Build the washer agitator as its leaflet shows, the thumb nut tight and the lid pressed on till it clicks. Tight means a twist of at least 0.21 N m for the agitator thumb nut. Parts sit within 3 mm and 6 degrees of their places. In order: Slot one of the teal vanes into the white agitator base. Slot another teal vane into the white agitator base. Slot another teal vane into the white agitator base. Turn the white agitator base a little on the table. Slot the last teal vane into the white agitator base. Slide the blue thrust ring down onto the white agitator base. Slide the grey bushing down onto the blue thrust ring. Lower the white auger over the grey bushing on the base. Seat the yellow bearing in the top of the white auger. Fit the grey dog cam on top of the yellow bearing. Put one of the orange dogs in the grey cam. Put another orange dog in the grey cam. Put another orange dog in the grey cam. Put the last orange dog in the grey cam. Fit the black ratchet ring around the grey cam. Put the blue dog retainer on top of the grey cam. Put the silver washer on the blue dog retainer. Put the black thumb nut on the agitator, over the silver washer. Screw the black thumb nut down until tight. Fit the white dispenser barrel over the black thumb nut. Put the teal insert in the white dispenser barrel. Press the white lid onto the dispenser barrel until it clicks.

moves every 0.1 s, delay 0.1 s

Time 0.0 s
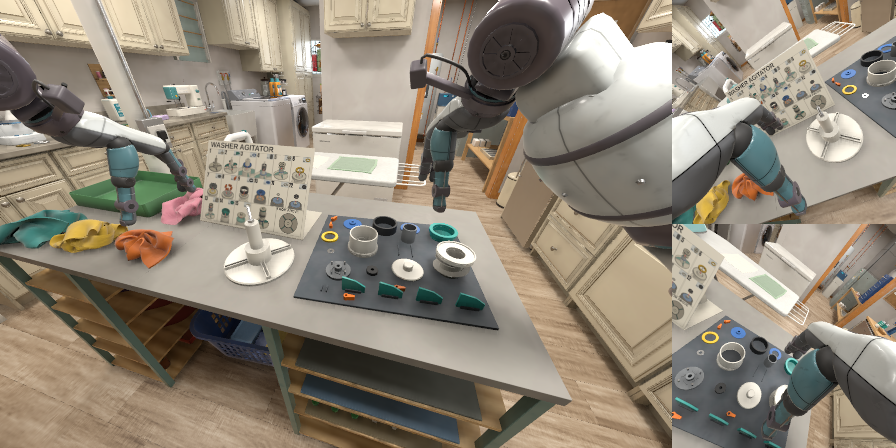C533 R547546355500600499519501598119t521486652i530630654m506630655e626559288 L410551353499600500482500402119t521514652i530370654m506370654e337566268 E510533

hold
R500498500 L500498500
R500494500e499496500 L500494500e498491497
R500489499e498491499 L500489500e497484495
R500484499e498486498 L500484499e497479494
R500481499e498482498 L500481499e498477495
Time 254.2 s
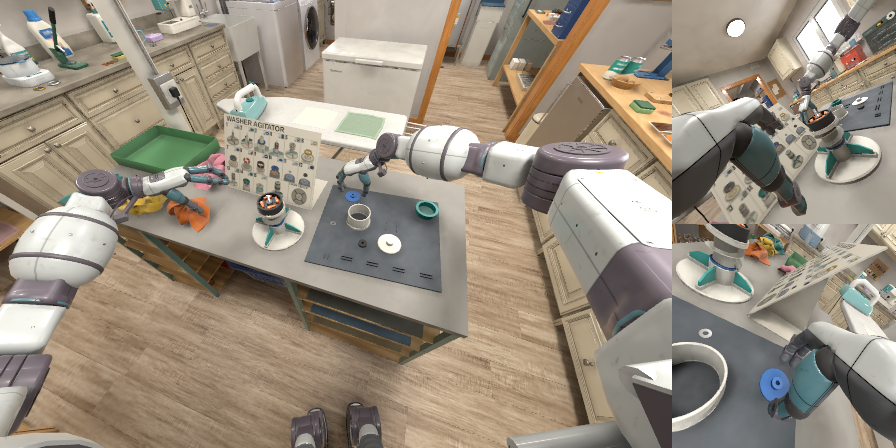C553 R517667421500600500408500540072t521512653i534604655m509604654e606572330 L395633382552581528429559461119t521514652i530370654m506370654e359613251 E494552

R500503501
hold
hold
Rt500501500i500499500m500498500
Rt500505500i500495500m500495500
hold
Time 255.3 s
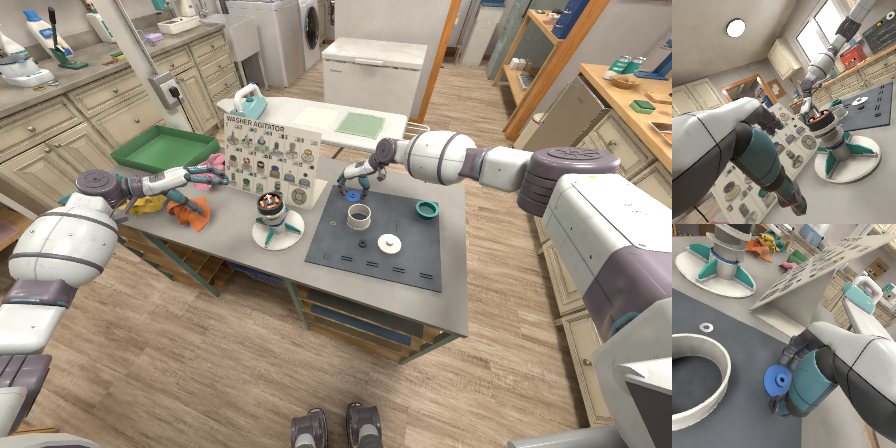C553 R517669421500600500408500540056t522519653i534595655m509595654e605573330 L395633382552581528429559461119t521514652i530370654m506370654e359613251 E494552

Rt500504500i500494500m500495500
Rt500504500i500494500m500495500
Rt500504500i500494500m500495500
Rt500505500i500494500m500495500
Rt500505500i500494500m500495500
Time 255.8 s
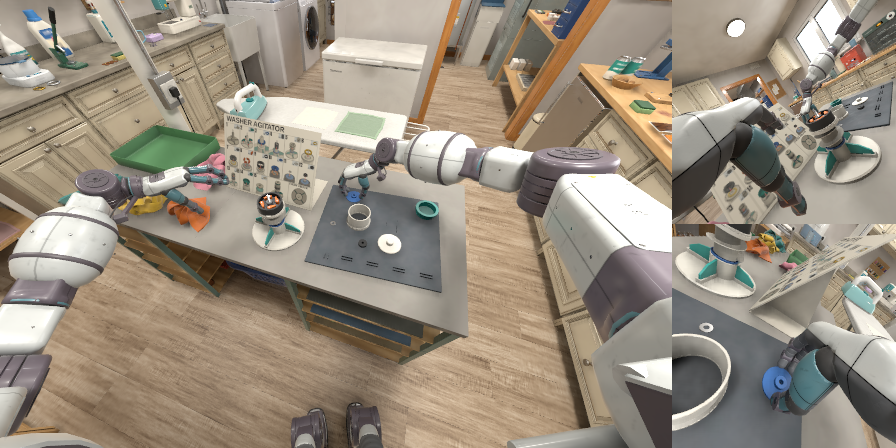C553 R517669421500600500408500540043t522524653i533586655m509588654e605573330 L395632382552581528429559461119t521514652i530370654m506370654e359613251 E494552

Rt499500500i500494500m500500499
Ri500497500
Rt500509499i500497499m500496499
Rt501516497i499495498m500493499
Rt501513498i499495498m500495499
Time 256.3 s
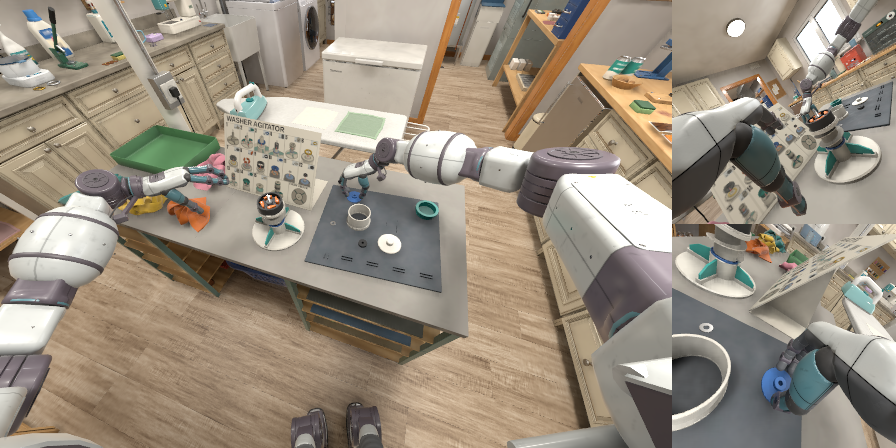C553 R517669421500600500408500540039t521525654i534583655m509585654e605573330 L395633382552581528429559461119t521514652i530370654m506370654e359613251 E494552

Rt501509498i499494498
R500501500m500501500
hold
hold
R500497500
R499493499
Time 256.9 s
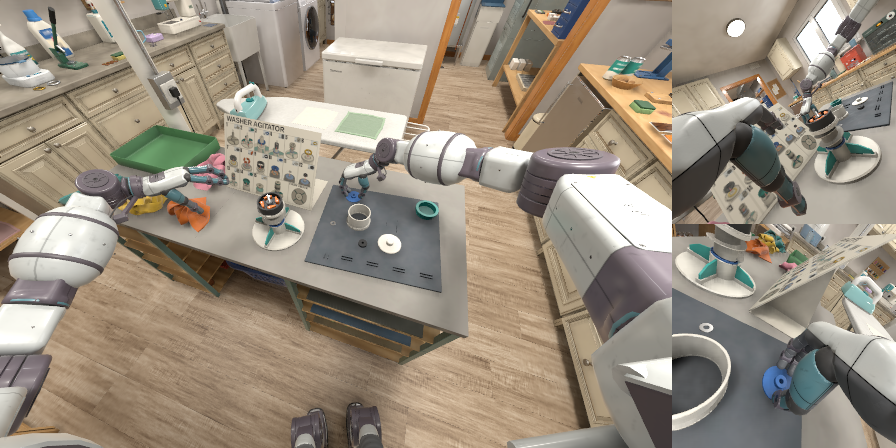C553 R517669421500600500408500540037t521527653i534586655m509582653e606573330 L395633382552581528429559461119t521514652i530370654m506370654e359613251 E494552

R495485496
R490478491
R480471483e508477502
R470469474t501509499e506473503
R461468468t501511498i499492498m500499500e502472505
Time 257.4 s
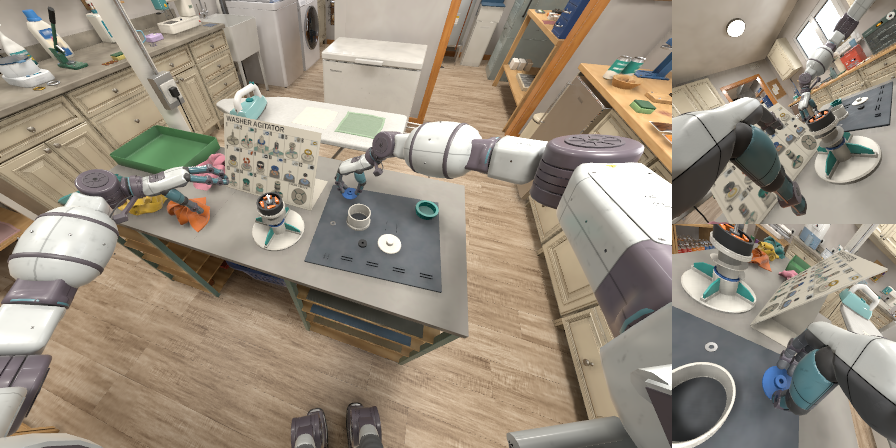C553 R509657414500600501408500540037t521527653i534586655m509582653e609563330 L395632382552581528429559461119t521514652i530370654m506370654e359613251 E494552

R457468467t502513498i499491498m500498500e497473507
R453469468t502514497i499490498m500497499e491475509
R451469471t502516497i498489498m500497499e485477511
R449468474t502517496i498487497m500497499e479478512
R448469476e475480513
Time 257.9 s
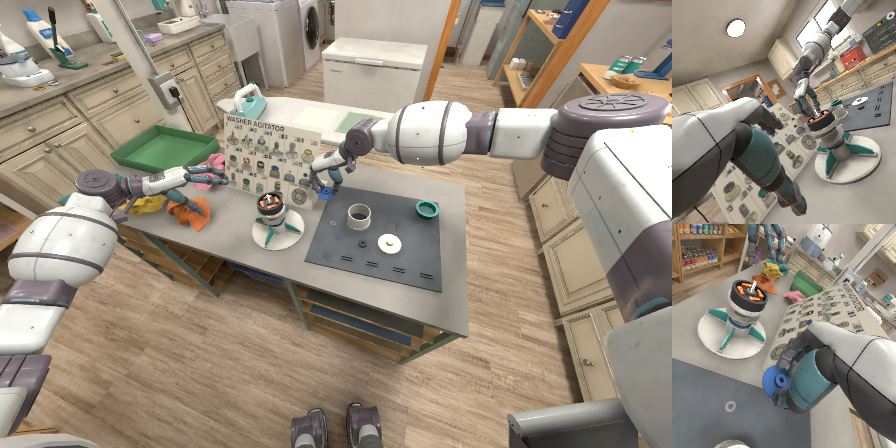C553 R485640398500600500409500540034t520529653i534587656m509579652e603550335 L395632381552581528429559461119t521514652i530370654m506370654e359613251 E494552

R447468478e471481513
R447470478e469482513
R448468478e468481512
R450469476e468482511
R454474477e470485509
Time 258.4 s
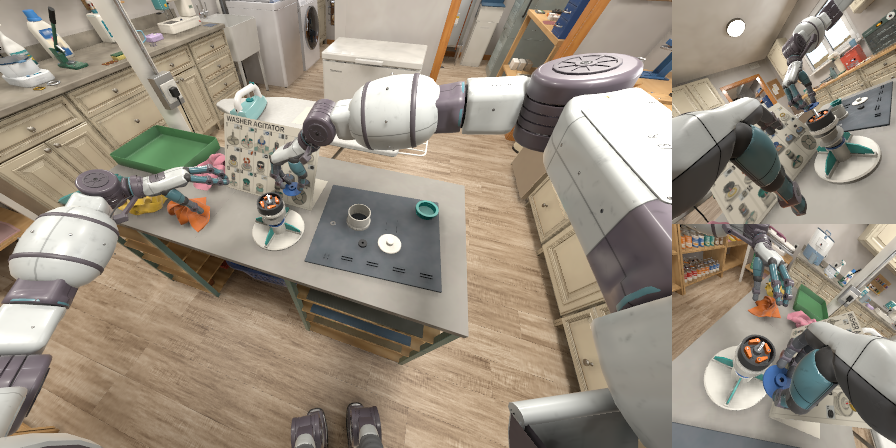C553 R457624386500600500408500540033t520529653i535588656m509578652e587540342 L395633382552581528429559461119t521514652i530370654m506370654e359613251 E494552

R461482480e472489507
R472495485t502513497i498487497m500501500
R482503491500500501500t502507499i498490498m500504501
R492509496t502505499i499491498m500505501
R498507499
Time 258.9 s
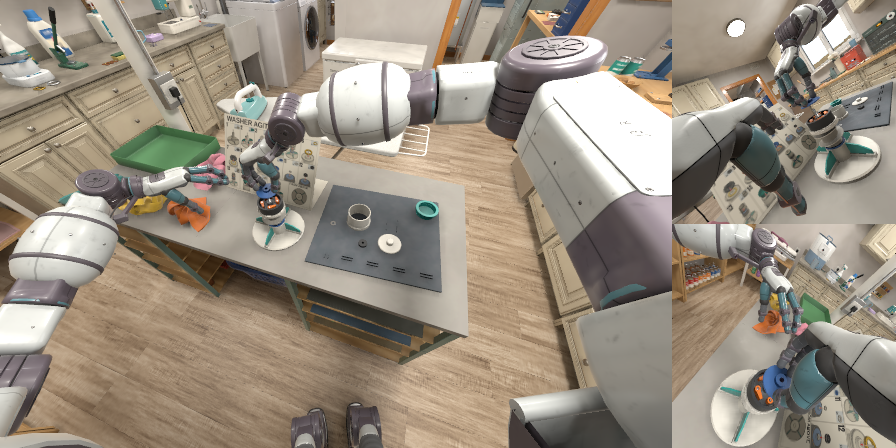C553 R444621380500600500409500540035t521529653i534587656m509581653e577539345 L395633382552581528429559461119t521514652i530370654m506370654e359613251 E494552

R500504500t501506499
hold
hold
R500500500
hold
hold
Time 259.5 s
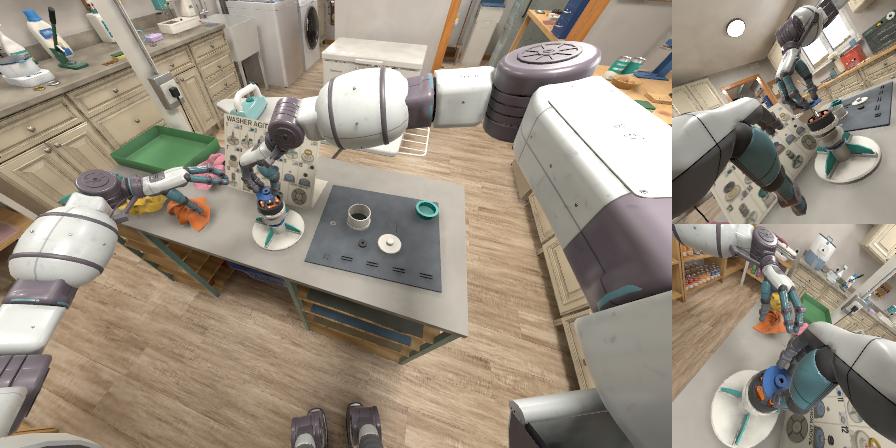C553 R444622380500600500408500540037t521527653i535586655m509583653e577540345 L395633382552581528429559461119t521514652i530370654m506370654e359613251 E494552

hold
R500503501
R499506502
R499508502
R499507502
R500509501
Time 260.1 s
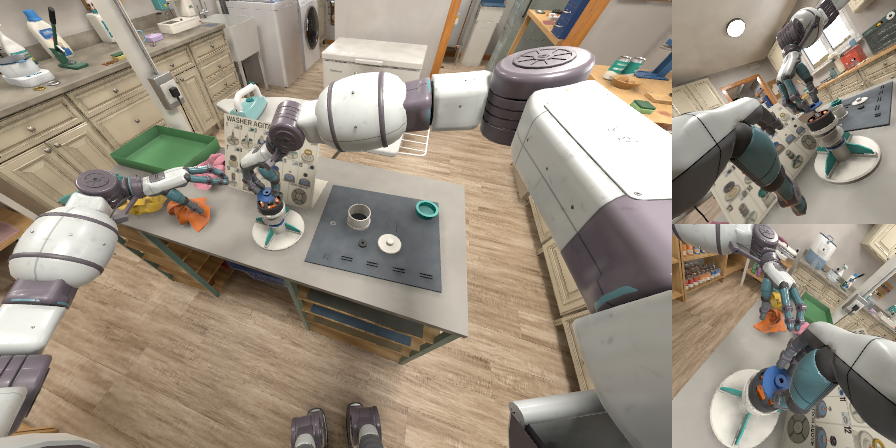C553 R443625380500600500408500540037t521527653i535586655m509583653e576542345 L395633382552581528429559461119t521514652i530370654m506370654e359613251 E494552

R500511500e499504500
R500513500e499505500
R500512500e499506500
R500510500500500501500e500506500
R500506500
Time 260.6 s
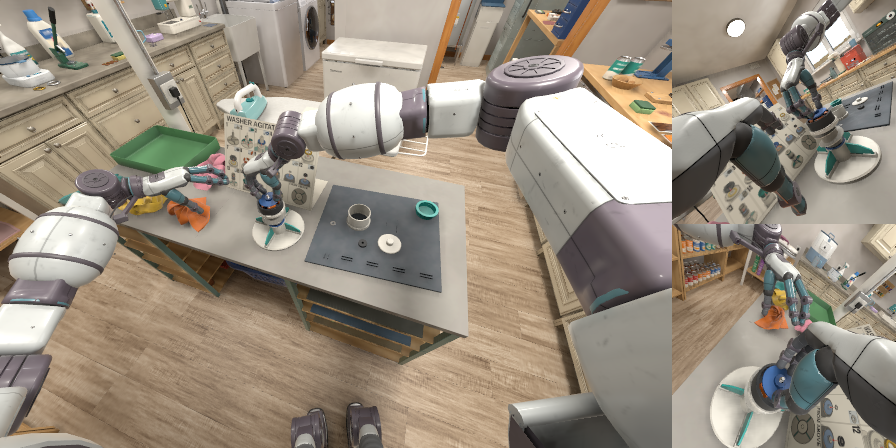C553 R443631380499600500408500540037t521527653i535586655m509583653e575545345 L395633382552581528429559461119t521514652i530370654m506370654e359613251 E494552

R501503500
hold
hold
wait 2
Rt501505500i499495499m500502501
R500500500t501497500i499504499m500510501
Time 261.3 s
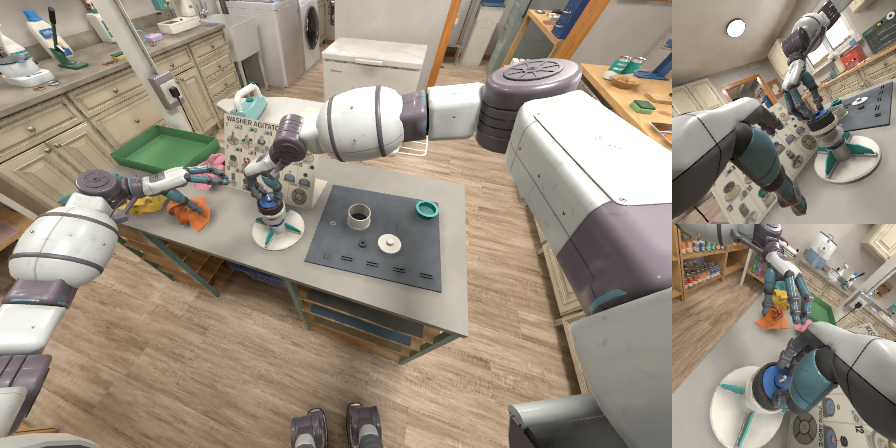C553 R443632380499600500408499540037t521527653i535586655m509583653e576545345 L395633382552581528429559461119t521514652i530370654m506370654e359613251 E494552

Rt501488500i500514499m500518501
Rt500484500i500515500
Rt500485500i500514500m500515500
Rt500493500i499507500m500506500
hold
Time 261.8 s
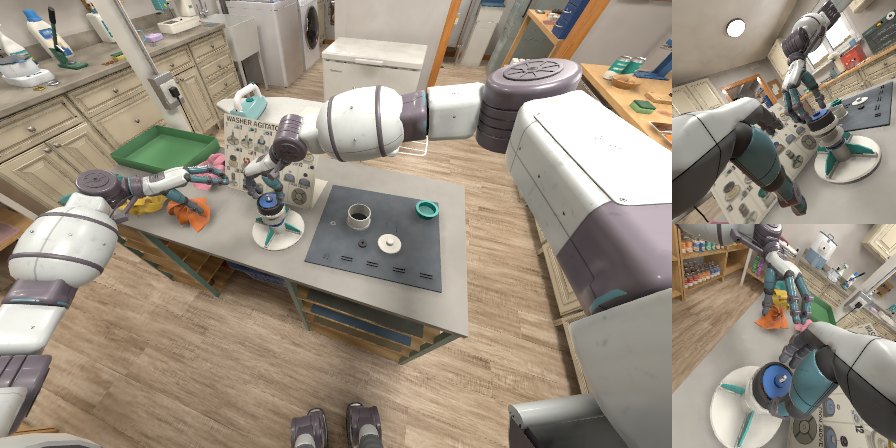C553 R443632380499600500408499540072t521511653i534603655m509605654e576545345 L395632382552581528429559461119t521514652i530370654m506370654e359613251 E494552

hold
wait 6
R500496500
R500487500
R500480500
R500479500
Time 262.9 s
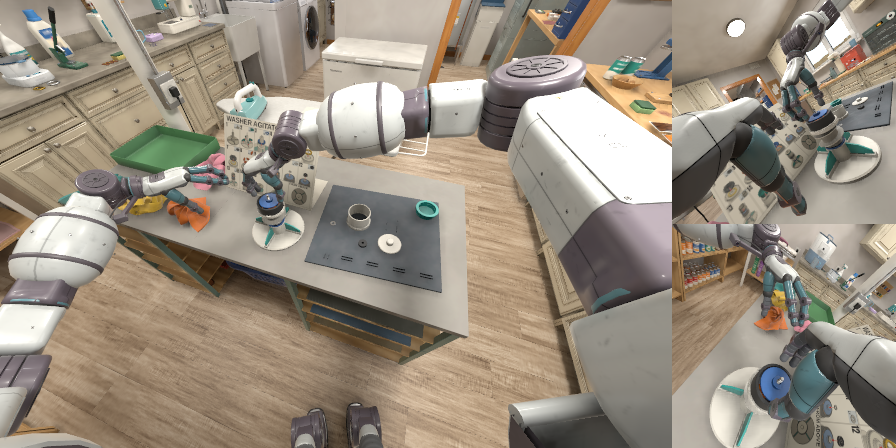C553 R443627380499600500408499540073t521511653i534604655m509604654e576543345 L395632382552581528429559461119t521514652i530370654m506370654e359613251 E494552

R500485500
R500493500
hold
hold
hold
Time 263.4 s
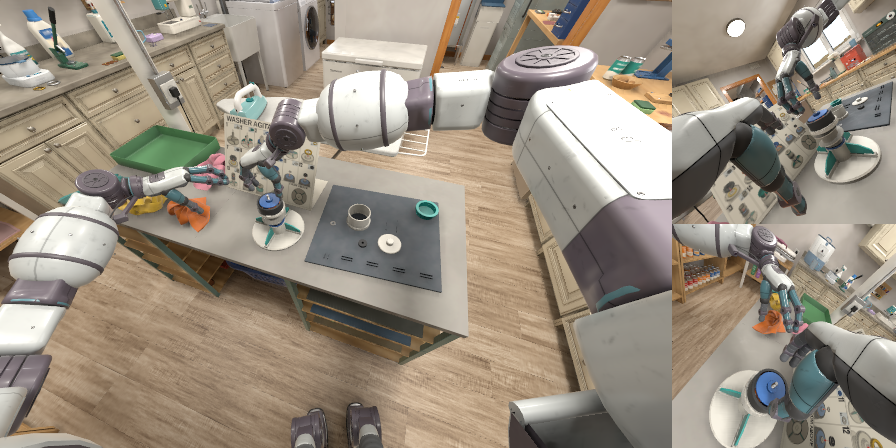C553 R443623380499600500408499540073t521511653i534604655m509604654e577541344 L395633382552581528429559461119t521514652i530370654m506370654e359613250 E494552

R500499500i500501500m500499500
Rt500494501i497508501m499487497
Rt500485501i494517501m498461475
Rt500481500i492517500m499454453
Rt500482498i492512498m501468447
Ri494509497m501488465
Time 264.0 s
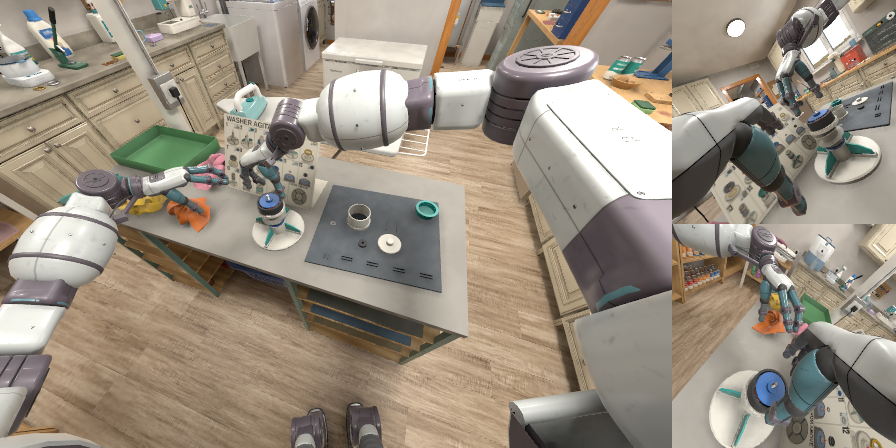C553 R443623380499600500408499540077t521494654i527622655m507560619e577541345 L395632382552581528429559461119t521514652i530370654m506370654e359613251 E494552

Rm501497485
Rt500498499m500499495
hold
hold
hold
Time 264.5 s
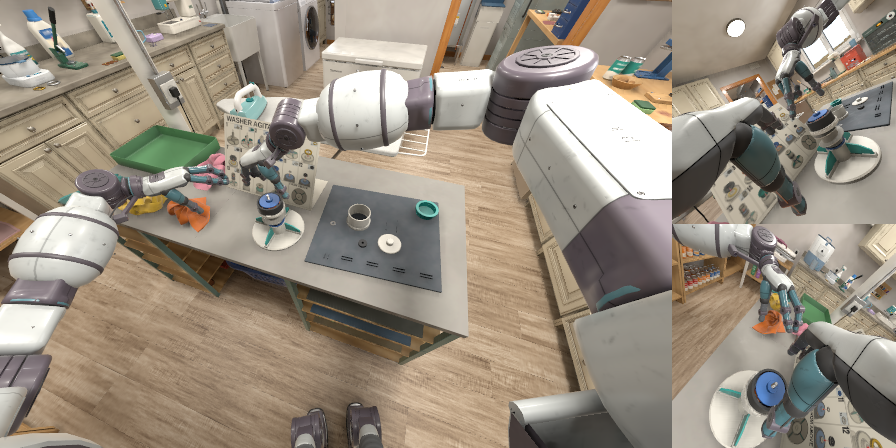C553 R443623380499600500408499540085t521487652i522629653m508554593e577541345 L395632382552581528429559461119t521514652i530370654m506370654e359613251 E494552

hold
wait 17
R502501501500501500500t500503501i499497501
R505501501t500504501i499496501e503496499
R510502501500502500500t500502501i500497501
R514503501500504500500t500504501i500501500
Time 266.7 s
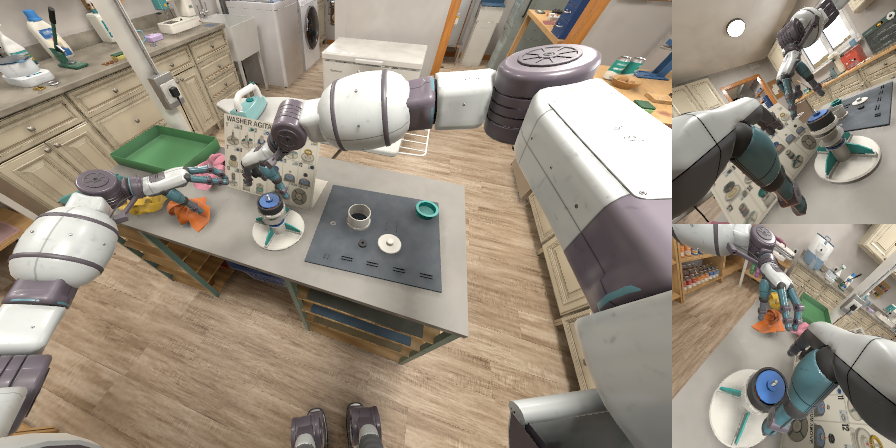C553 R445623381499600500409499542080t521489652i521626654m508554593e578540344 L395633382552581528429559461119t521514652i530370654m506370654e359613251 E494552

R517507501500505499500i500499501
R518507502500505499500t500505501i500494502
R518506502500505500500t500508502i500488503m500500497
R519507502500505500500t500503500i500496500m500500499
R518506502500505500500t500503499i500498499m500500501e514501496
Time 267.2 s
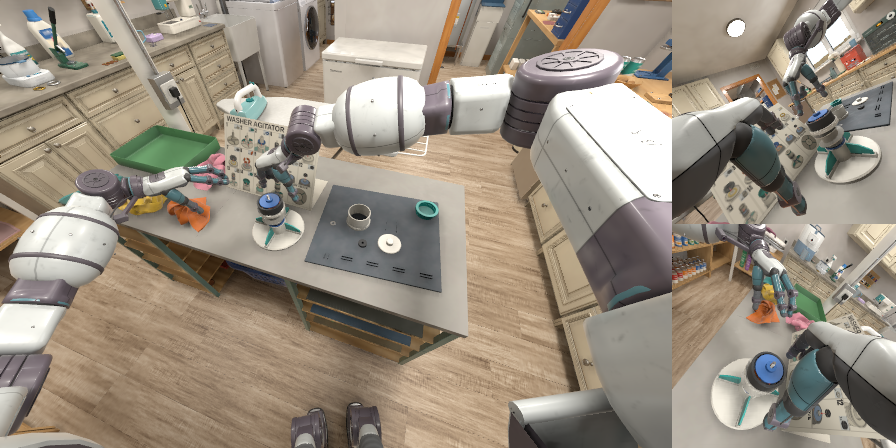C553 R455627382499600500413499550068t522497654i522617656m508554591e586542342 L395633382552581528429559461119t521514652i530370654m506370654e359613251 E494552

R518506502500505500500t500500499i500501499m500500502e514500496
R517507502500504500500t500502499i500497499m500500501e514502496
R518508503500505500500t500505500i500495500e514504496
R518507503500505500500
R518507502500505499500t500505500i500495500
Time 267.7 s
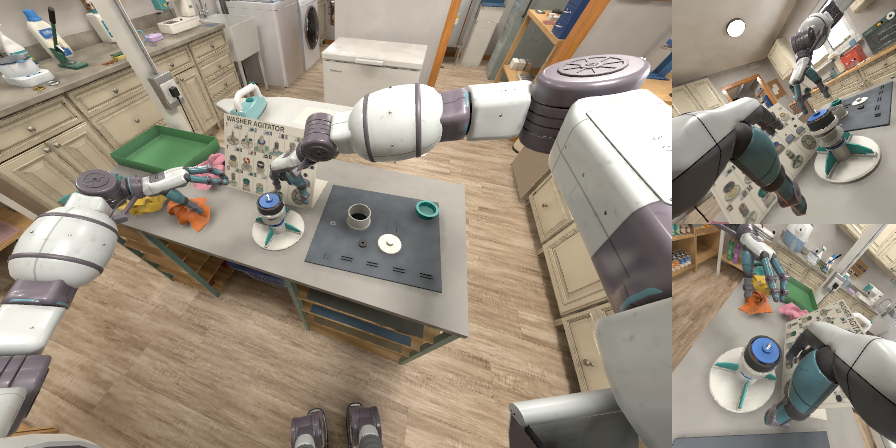C553 R464630383499600500418499558062t522501653i522614655m508554593e594543340 L395632381552581528429559461119t521514652i530370654m506370654e359613250 E494552

R517507503500504499500t500505500i500495500
R516507503500504500500t500505500i500495500
R517507503500505500500t500505500i500495500
R517507503500505500500t500505500i500495500
R516507503500505500500t500505500i500495498e510502495
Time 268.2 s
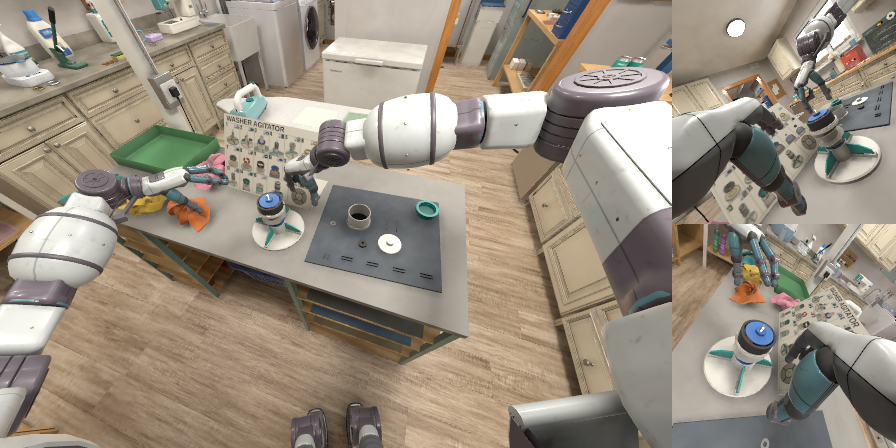C553 R473634384499600500423499564051t522508653i522606655m508554593e601546337 L395632381552581528429559461119t521514652i530370654m506370654e359613250 E494552

R516508503500504500500t500504499i500495495
R516508502500504499500t500504496i500495493
R516509502500505499500t500505493i501496492
R515509502500505500500t500504493i501496492
R515509501500504500500t501504492i502496492
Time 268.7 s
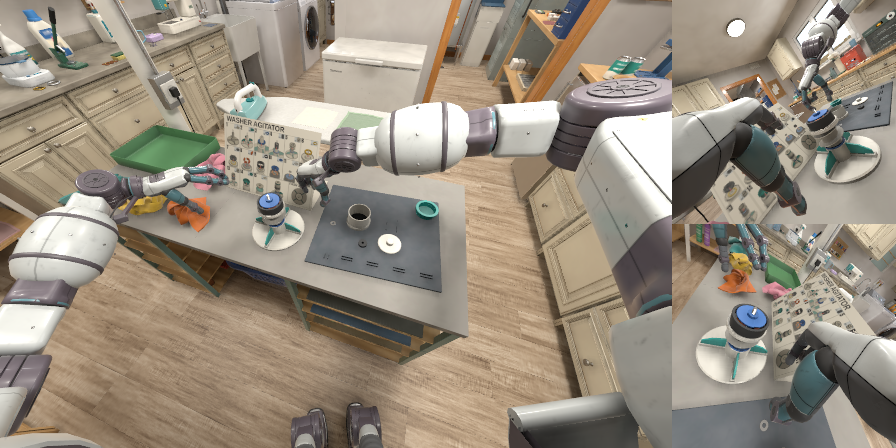C553 R482638386500600500429500571039t522516647i523597644m508554593e606548334 L395633382552581528429559461119t521514652i530370654m506370654e359613251 E494552

R516509500500504500500t501505490i501496493
R516509500500505500500t501505490i501496493
R515510500500505500500t501505492i501496496e508504495
R514511501500504500500t501504496i501496498
R514511501500504500500t501504498i501496500
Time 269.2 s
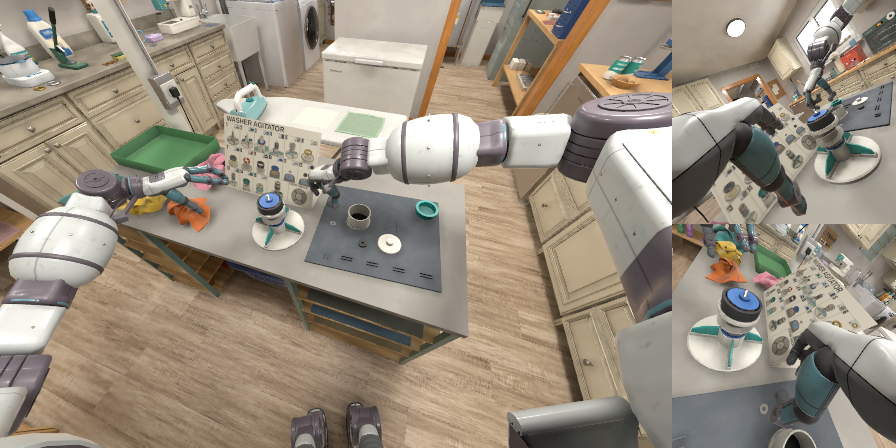C553 R490644386500600500435500576028t524524634i525591635m508554593e611551331 L395632382552581528429559461119t521514652i530370654m506370654e359613251 E494552

R514513500500504499500i500495500
R513517500500504499500t500502499i500496500
R512521500500504500500t500502500i500497500
R509525500500503500500t500505500
R505524500t500503500e500513498
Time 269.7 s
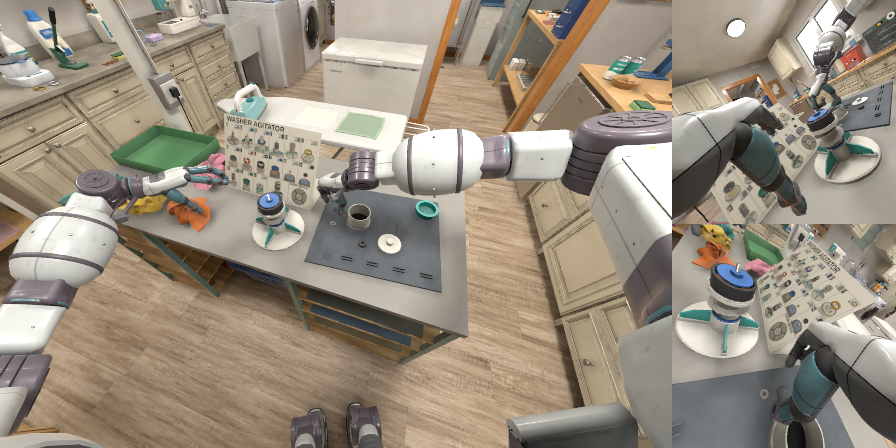C553 R496653386500600500440500580021t524528634i525585635m508554593e615558328 L395633382552581528429559461119t521514652i530370654m506370654e359613251 E494552

R502519500t500502499i500496499m500500499e498508500
R500511500i500499500m501500500
R500505500m501500500
Rt500501500i500502500m500500501
Rm499500500
